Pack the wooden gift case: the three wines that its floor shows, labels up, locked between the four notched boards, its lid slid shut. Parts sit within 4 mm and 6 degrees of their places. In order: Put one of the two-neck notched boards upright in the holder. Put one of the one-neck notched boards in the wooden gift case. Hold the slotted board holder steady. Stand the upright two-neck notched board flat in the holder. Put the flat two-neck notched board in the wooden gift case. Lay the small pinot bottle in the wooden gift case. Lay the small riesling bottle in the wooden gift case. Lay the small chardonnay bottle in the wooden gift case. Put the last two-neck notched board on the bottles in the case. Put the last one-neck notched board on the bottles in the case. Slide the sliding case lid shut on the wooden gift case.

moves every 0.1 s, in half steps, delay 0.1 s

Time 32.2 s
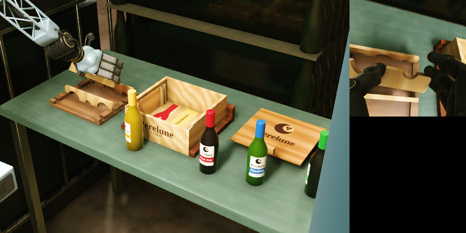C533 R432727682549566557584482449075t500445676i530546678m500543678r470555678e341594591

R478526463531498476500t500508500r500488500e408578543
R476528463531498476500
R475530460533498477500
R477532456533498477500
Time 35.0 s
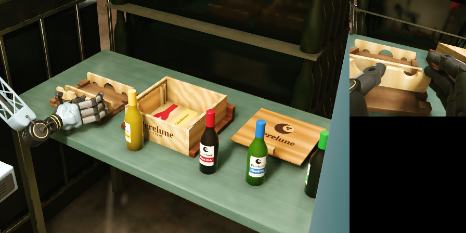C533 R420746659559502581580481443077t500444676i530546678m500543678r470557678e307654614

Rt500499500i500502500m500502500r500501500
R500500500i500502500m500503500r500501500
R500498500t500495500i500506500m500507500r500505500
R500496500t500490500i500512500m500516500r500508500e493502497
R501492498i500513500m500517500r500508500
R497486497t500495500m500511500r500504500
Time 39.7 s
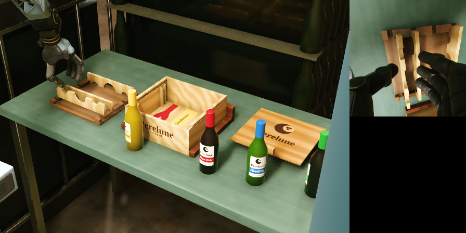C533 R393733680512598516565480574036t500469675i530528678m500528678r470528678e369586582

R499526504484482509500e542534525
R499518502491488507500e528522517
R500508500496494505500e514512508
Re504504501
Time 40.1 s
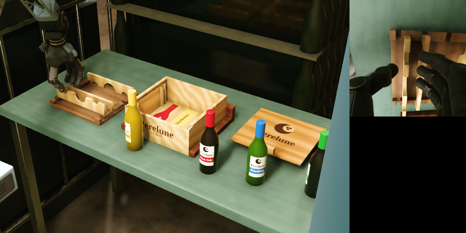C533 R392739680505600507556492583036t500469675i530528678m500528678r470528678e378593587

R498500499
hold
hold
R500516500i500499500m500499500r500499500
R500530500499502497500t500503500i500496500m500495500r500496500
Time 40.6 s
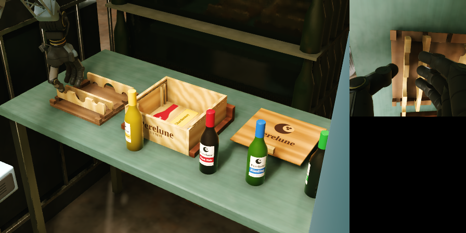C533 R392739680504600507556492583036t500469675i530528678m500528678r470528678e379594588

R502540501t500504500r500495500
R500538500i500496500m500495500r500495500
R503530499t500504500i500496500m500495500r500495500
R503522499t500504500i500496500m500495500r500495500
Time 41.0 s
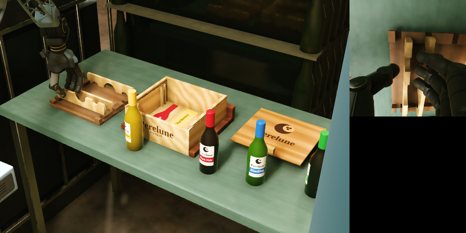C533 R392746680505600506556492582029t500472675i530525678m500524678r470524678e378598591

Ri500496500m500495500r500495500
Rt500504500i500496500m500495500r500495500
Ri500496500m500495500r500495500
Rt500504501i500496500m500495500r500495500
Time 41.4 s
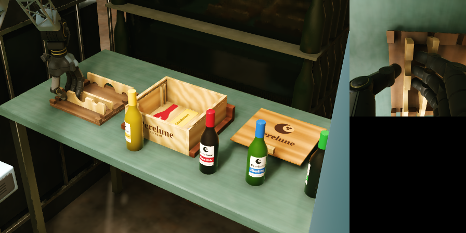C533 R392749680505600506556492582019t500476675i530520678m500518678r470518678e378599593

Rt500504501i500496500m500495500r500495500
Rt500504500i500496500m500495500r500495500
Rt500505500i500495500m500495500r500495500
Rt500501500i500495500m500499500r500499500
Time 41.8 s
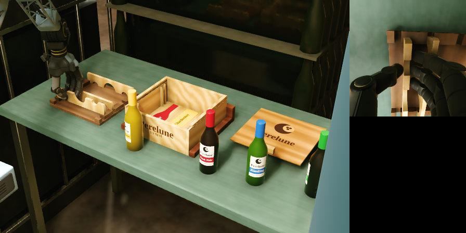C533 R392749680505600506556492582010t500480676i530516678m500513678r470513678e378599592

Ri500495500
R500498500i500495500
R500484500t500507497i500498499m500495498r500496498
R500466500t500513495i500497498m500492497r500492497
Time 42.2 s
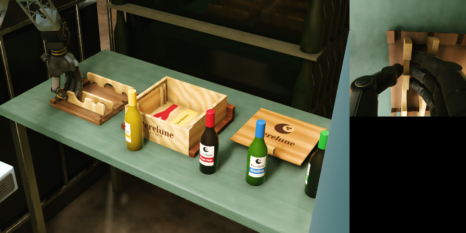C533 R392749680505600506556492582010t500480677i530511678m500512679r470512679e378599592

R501440498t500518493i500495497m500490496r500489496
R506422496
R529414492i500493497r500492497
R555416487t500515494
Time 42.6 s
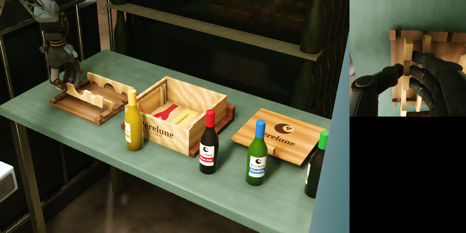C533 R392740680505600506556492582006t500482676i530512678m500511678r470510678e378593587

R581430487
R596444491
R603458496
R607468502e554510489
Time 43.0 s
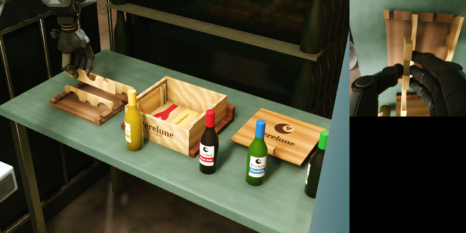C533 R406723678505600506556492582006t500482676i530511678m500511678r470510678e384587579

R609478502
R613486502
R611492501
R612496499
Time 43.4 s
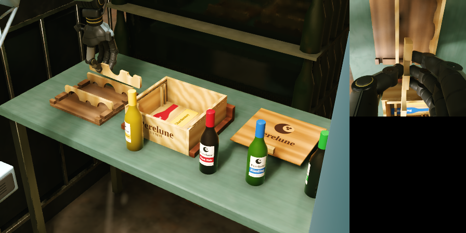C533 R432717678505600506556492582006t500482676i530511678m500511678r470510678e395591578

R613502498
R612506495
R611510492501498498500
R611512490
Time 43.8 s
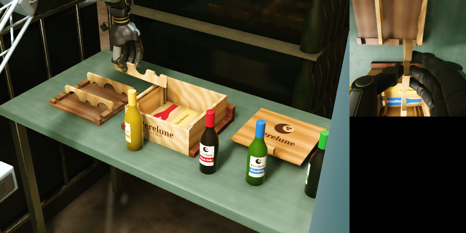C533 R456717678505600506556492582006t500482676i530511678m500511678r470510678e407598579

R613514487
R610516483
R606518482
R600518482
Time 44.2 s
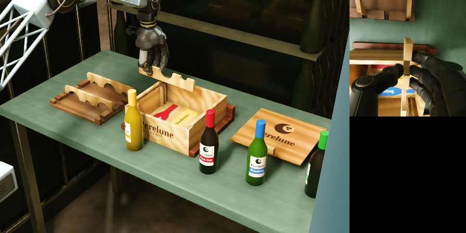C533 R480720675505600506555492583006t500482676i530511678m500511678r470510678e419609579

R579516484
R554510489
R526504493
R507500498
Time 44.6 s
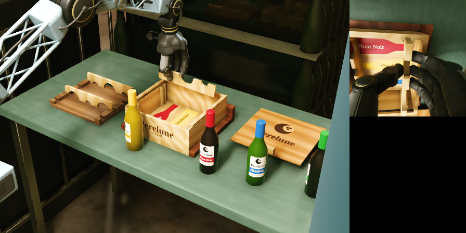C533 R498723672505600506555492583006t500482676i530511678m500511678r470510678e428618579

hold
hold
R502520501500500496500
R503540503501498492500t500513495i500494498m500492497r500493497
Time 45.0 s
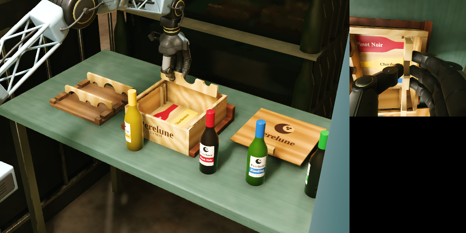C533 R499723672505600506555492583006t500482676i530511678m500511678r470510678e428619579

R501552503508498490500t500512495i500495498m500493497
R498548499515500489500t500511496r500494498
R498534495520500487500t500510496i500496498m500493498
R497522497522498487500m500494498
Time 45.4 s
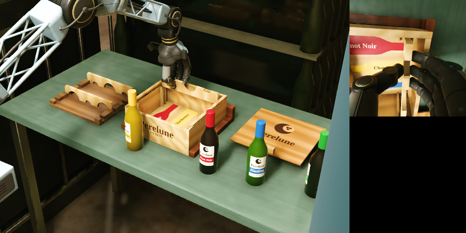C533 R499733672512599512554484583006t500482676i530512678m500511678r470511678e428618579

R497518497524498488500
R500514496524500488500t500509496
R500512496526500489500t500509497r500495498
R498512495526500489500
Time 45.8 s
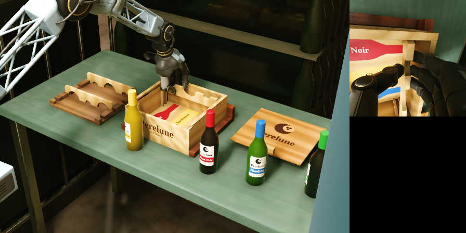C533 R499737672520594528551465579007t500482676i530512678m500511679r470511679e427610573

R498516495525500491500
R498520495525500491500t500508498m500492497
R500530496524500493500t500507498i500493497r500492497
R499540497524500494500
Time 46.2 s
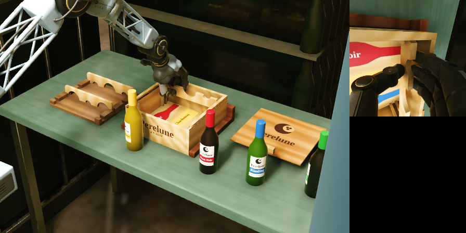C533 R499739671528585545548447570007t500483675i530514679m500513679r470513679e428606567

R499556497516500498500
R498566499507500498500t500504499m500489495r500489496
R500560500
R500548500
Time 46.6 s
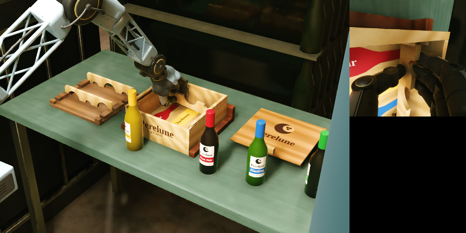C533 R499748671530579554546438564008t500485674i530517679m500515680r470515680e434610565

R500522500
hold
hold
R499504502t500503500i500492497m500491496r500492497
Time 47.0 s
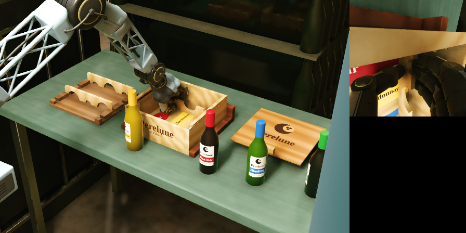C533 R499754671531579553546439564008t500484674i530516679m500515680r470514680e435614567

R497506501t500501500i500497499m500497499r500497499
R497504501t500499500i500501500m500501500r500501500
R498500499
R498492499t500498500i500501499m500500499
R498484499m500500499r500500499
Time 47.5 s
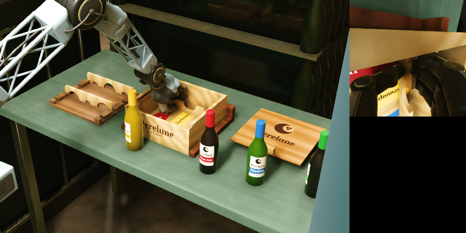C533 R498755671531579553546439564011t500483673i530518680m500517681r470517680e435614567

R499472497t500496500i500502499m500502499r500502499
R499458497t500491502i500506499m500506499r500506499
R500438496t500489502m500507498r500508498
R498420495t500493502i500503499m500505498r500505498
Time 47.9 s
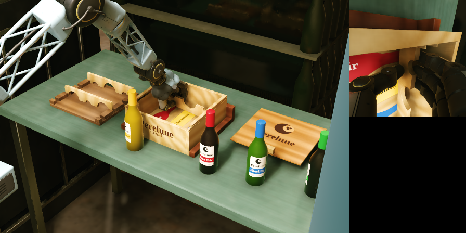C533 R498749671531578554546438564016t500480674i530520679m500519680r470519679e434610565

R494416493t500497501i500500499m500501499r500501499
R493420495t500501501m500499500
R497436497t500502500i500499500r500498500
R499454497t500503500
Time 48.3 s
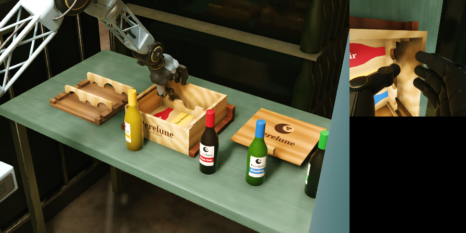C533 R497732670531578554546438564027t500473676i530522678m500523678r470523678e429600559

R501476498m500499500
hold
hold
hold
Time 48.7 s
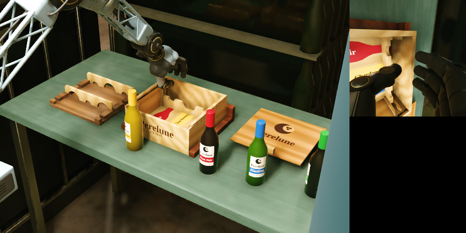C533 R497725669531578554546438564023t500476676i530522678m500522678r470522678e427596557

R501486481500504506500t500496500i500504500m500504500r500504500
R504468463502508512500t500492500i500507500m500508500r500508500
R507448440504510517500t500489500i500510500m500511500r500511500
R510438422506512524500t500488500i500511500m500512500r500512500e515464409
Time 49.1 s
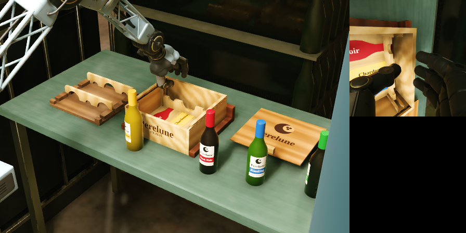C533 R498722666529579554550440562029t500473676i530525678m500525678r470525678e428594553

R513434413507514526500t500488500i500512500m500512500r500512500e507462406
R515436409506514528500t500488500i500512500m500512500r500512500
R517438408506514528500t500488500i500512500m500511500r500511500
R521442405507514526500t500487500i500512500m500511500r500511500
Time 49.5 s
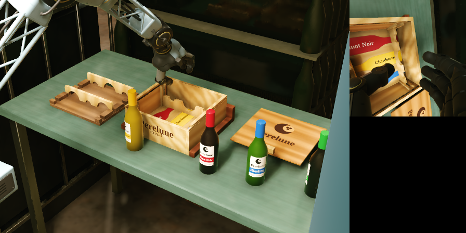C533 R500711650522581554564446554053t500462676i530537678m500537678r470537678e429586533

R520448400507514526500t500487500i500512500m500512500r500512500
R522452401507512526500t500489500i500510500m500510500r500510500
R525458398509512527500
R529462395509512525500
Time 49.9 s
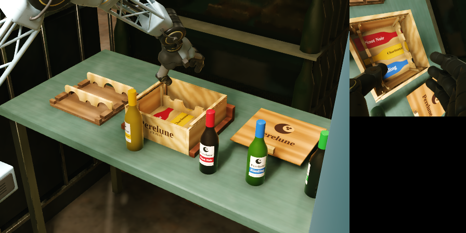C533 R504698630513582556579457544080t500448676i530551678m500551678r470551678e429581514

R529466393511512526500
R527472394513512527500
R532482392514510525500
R535490391516510524500
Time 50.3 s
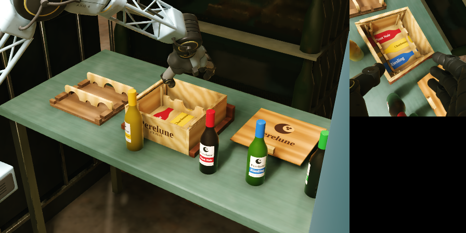C533 R510690605502578563590472532089t500443676i530555678m500555678r470555678e429580497

R537502392518510524500
R537512392520508525500
R537528396523506524500
R539544401527506524500
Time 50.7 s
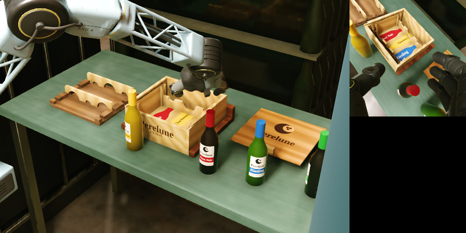C533 R517689582494569572596485522089t500443676i530555678m500555678r470555678e433585480

R538564414530502521500e561586427
R538580427533500520500e566590458
R531596450534498518500e574598486
R526606467533496515500e578606505
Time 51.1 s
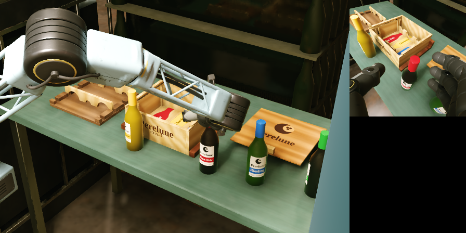C533 R524699565488553584598494518089t500443676i530555678m500555678r470555678e445602465

R522612483530494512500e580614521
R519614497529494509500e576618537
R513612510526494506500e569616553
R510604517522494504500e560612556
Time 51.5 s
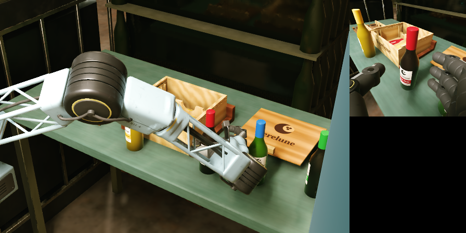C533 R530724558479528594598501522089t500443676i530555678m500555678r470555678e462626469

R506582517516494504500e543600528
R503558514511496504500
R502528505
hold
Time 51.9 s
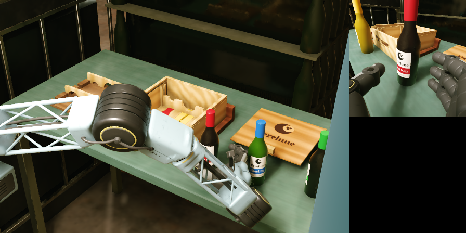C533 R532742562474515595596501526089t500443676i530555678m500555678r470555678e471648476

hold
R498500499500500500500
hold
R499500504t500502500i500498500m500498500r500498500
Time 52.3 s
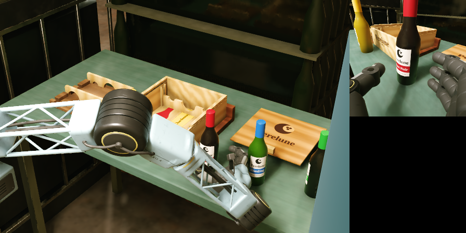C533 R532743562474514595596501526089t500443676i530555678m500555678r470555678e472649476

R492498520501502498500t500505500i500495500m500495500r500495500
R486500540
R484504556t500505500i500495500m500495500r500495500
R485504561t500505500i500495500m500495500r500495500
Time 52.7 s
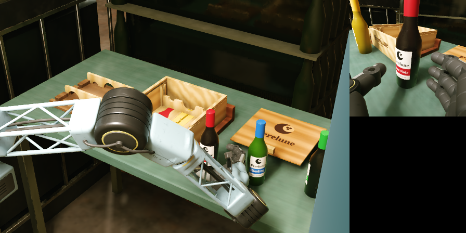C533 R530743566475514596597500526083t500446676i530552678m500552678r470552678e472648477

R487504549t500505500i500495500m500495500r500495500
R493502529t500505500i500495500m500495500r500495500
R497500512t500505500i500495500m500495500r500495500
R499500504t500505500i500495500m500495500r500495500
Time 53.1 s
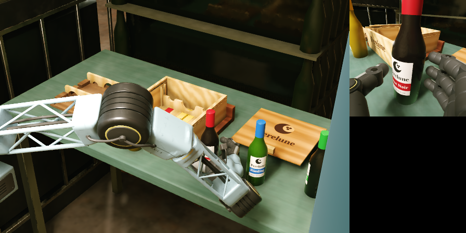C533 R528744576475514596597500526073t500451676i530546678m500546678r470546678e472648481

R497500501t500505500i500495500m500495500r500495500
Rt500505500i500495500m500495500r500495500
Rt500505500i500495500m500495500r500495500
Rt500505500i500495500m500495500r500495500
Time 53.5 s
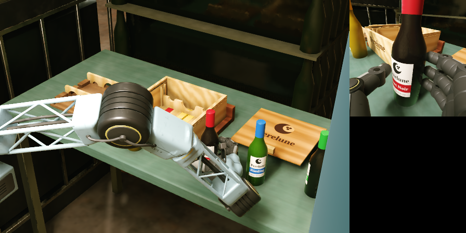C533 R528744577475514596597500526062t500456676i530541678m500541678r470541678e472648482

Rt500503500i500498500m500498500r500499500
Rt500512498i500495499m500495499r500495499
Rt500520495i500491498m500491498r500491498
Rt500523494i500489497m500489497r500489498
Rt500523494i500487497m500487497r500488498
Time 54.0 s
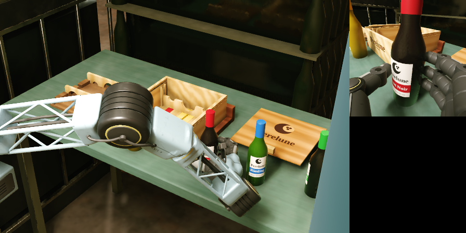C533 R528744577475514596597500526057t500459676i530539678m500539678r470539678e472648482

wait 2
R500496500
R500478500
R497454501498500499500
R490426504492498503500
R483408510484496509500
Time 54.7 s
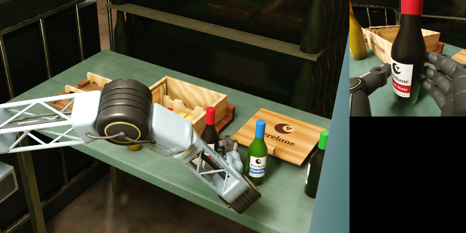C533 R528740577475515596597500526057t500459676i530539678m500539678r470538678e471644481

R475402520475496514500e459392516
R467402528468496515500e453390526
R465410534465496516500
R463420544465498516500
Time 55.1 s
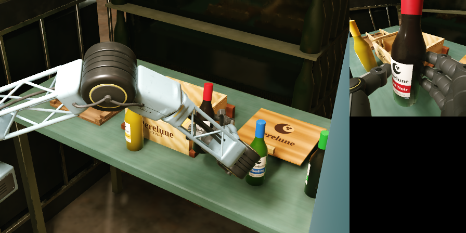C533 R523721580471528591595514526057t500459675i530539678m500539678r470538678e463622486

R462434552467500517500
R461444554467500517500
R460456557467500519500
R460464564465502518500
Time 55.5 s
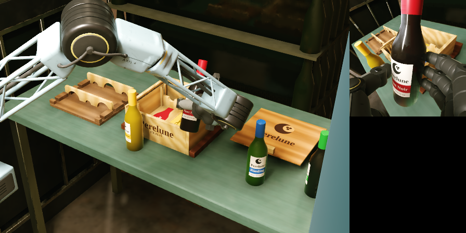C533 R514707590465546581592532521057t500459675i530539678m500539678r470538678e452604500

R461474566466504516500
R459482570467504517500
R461492571467504517500
R462500573467504517500
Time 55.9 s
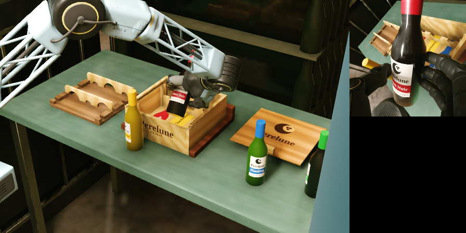C533 R505702604460561568587548508057t500459675i530539678m500539678r470538678e445596515

R462508575467506517500
R461514577467506517500
R461522577467506517500
R463530576467506517500
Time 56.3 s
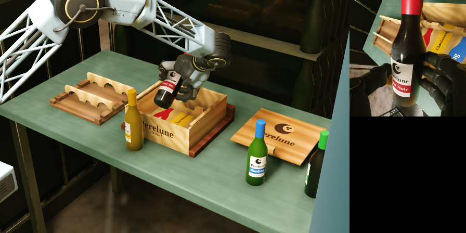C533 R497704620453570553580560491057t500459675i530539678m500539678r470538678e442598532

R463536576467506517500
R463542576467506517500
R465548572468504515500
R470550565469504513500
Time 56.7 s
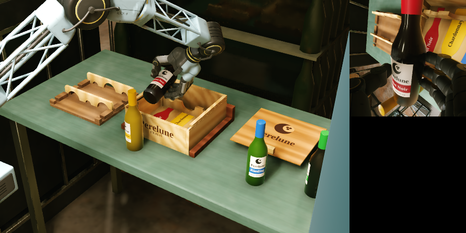C533 R489712636445575537571565472057t500459675i530539678m500539678r470538678e442607550

R477542551475504509500
R484530535484502507500
R491512516
hold
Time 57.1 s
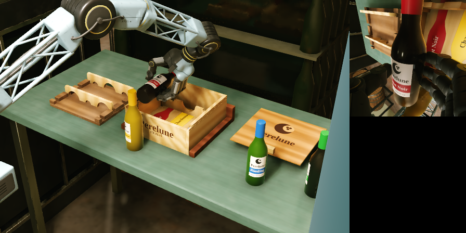C533 R483722647440577523565563458057t500459675i530539678m500539678r470538678e442621564

R501494498500502500500
hold
hold
R500514500500498500500
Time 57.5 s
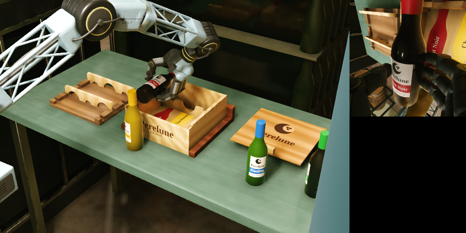C533 R483722648440577523564563457057t500459675i530539678m500539678r470538678e442621565

R497532501
R496554505498498499500
R497564503
R495570502
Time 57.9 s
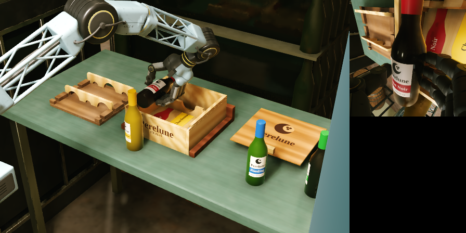C533 R482729649440577522565563457057t500459675i530539678m500539678r470538678e443625567

R496568500
R497558503
R497546501
R497534501
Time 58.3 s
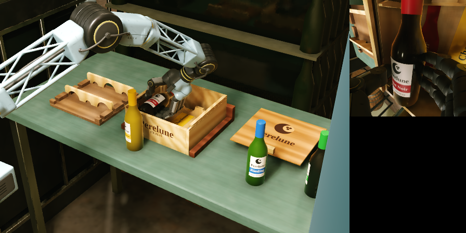C533 R481744649440577521565563457057t500459675i530539678m500539678r470539678e446633569

R498526499
R500512500
hold
R500502500
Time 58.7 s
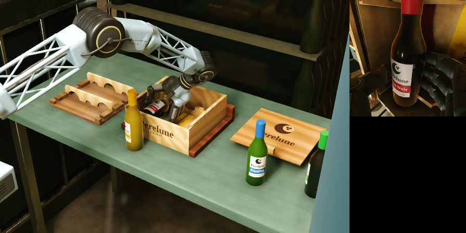C533 R481750649440577521565563457057t500459676i530539678m500538678r470538678e447636570

hold
R498504499t500517497i500491499m500491499r500491499
R500506500t500506499i500497500m500497500r500497500
Rt500499500i500501500m500501500r500501500
hold
Ri500501500m500501500r500501500
Rt500501500i500502500m500502500r500502500
